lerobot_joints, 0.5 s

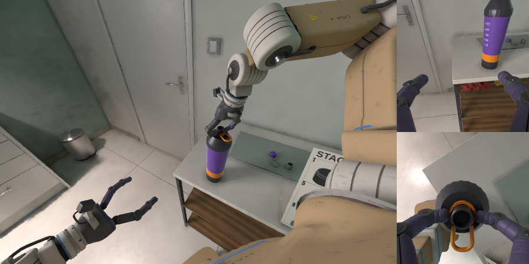R joints 146 46 -122 128 -74 20 -98, 361 -313 270, 26 -2 -97, -9 -100 0, 32, tips 0 -25 130, 0 23 130. L joints 20 32 -39 125 -36 -20 138, 363 -2 176, 40 -88 -24, -91 -41 0, 103, tips 0 60 146, 0 -60 147. Torso joints 515. Base. Head -33 39. Camera 92 -47 575, 65 -42 -63, -54 -84 0
{"right_j1.pos": 146.2, "right_j2.pos": 46.3, "right_j3.pos": -122.0, "right_j4.pos": 128.3, "right_j5.pos": -73.7, "right_j6.pos": 19.8, "right_j7.pos": -98.0, "right_grip.pos": 25, "right_thumb_x.pos": 0.0, "right_thumb_y.pos": -25.2, "right_thumb_z.pos": 130.3, "right_index_x.pos": 0.0, "right_index_y.pos": 23.3, "right_index_z.pos": 130.4, "left_j1.pos": 19.9, "left_j2.pos": 31.6, "left_j3.pos": -38.6, "left_j4.pos": 125.0, "left_j5.pos": -35.7, "left_j6.pos": -20.0, "left_j7.pos": 138.1, "left_grip.pos": 82, "left_thumb_x.pos": 0.0, "left_thumb_y.pos": 60.2, "left_thumb_z.pos": 146.4, "left_index_x.pos": 0.0, "left_index_y.pos": -59.8, "left_index_z.pos": 146.6, "t1.pos": 514.6, "forward.pos": 0.0, "left.pos": 0.0, "turn_left.pos": 0.0, "pan.pos": -32.5, "tilt.pos": 38.9}

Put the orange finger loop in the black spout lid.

{"right_j1.pos": 146.2, "right_j2.pos": 46.3, "right_j3.pos": -122.0, "right_j4.pos": 128.3, "right_j5.pos": -73.7, "right_j6.pos": 19.8, "right_j7.pos": -98.1, "right_grip.pos": 33, "right_thumb_x.pos": 0.0, "right_thumb_y.pos": -31.2, "right_thumb_z.pos": 130.5, "right_index_x.pos": 0.0, "right_index_y.pos": 29.8, "right_index_z.pos": 129.8, "left_j1.pos": 19.9, "left_j2.pos": 31.6, "left_j3.pos": -38.6, "left_j4.pos": 125.0, "left_j5.pos": -35.7, "left_j6.pos": -20.0, "left_j7.pos": 138.1, "left_grip.pos": 82, "left_thumb_x.pos": 0.0, "left_thumb_y.pos": 60.2, "left_thumb_z.pos": 146.4, "left_index_x.pos": 0.0, "left_index_y.pos": -60.2, "left_index_z.pos": 146.6, "t1.pos": 514.6, "forward.pos": 0.0, "left.pos": 0.0, "turn_left.pos": 0.0, "pan.pos": -32.5, "tilt.pos": 38.9}
